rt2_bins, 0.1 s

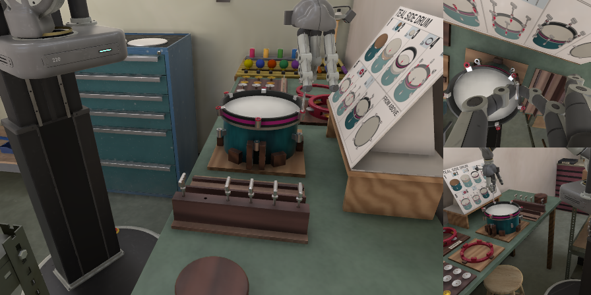R 581 391 241, 6 -8 -100, 70 -71 10, 2, tips 0 -14 175, 30 102 174, 0 11 177, -30 105 172. Base. Camera 954 -342 468, -59 65 -47, 75 66 -2

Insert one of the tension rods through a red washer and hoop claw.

0 128 128 122 127 129 128 255 128 128 128 128 128 128 128 128 128 128 128 128 128 128 128
